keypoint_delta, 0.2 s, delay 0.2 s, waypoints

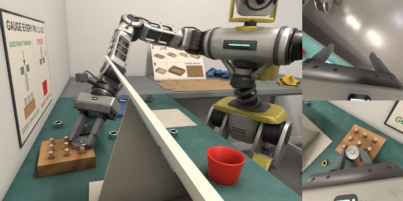R -166 249 490, -27 71 -65, -92 0 39, 41. L 505 136 316, 0 100 0, 71 0 -70, 110. Base. Camera 1096, 1 28 96, 100 -3 0

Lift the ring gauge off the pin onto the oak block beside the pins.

R500493500463500516537500484 L500500500 B499500500
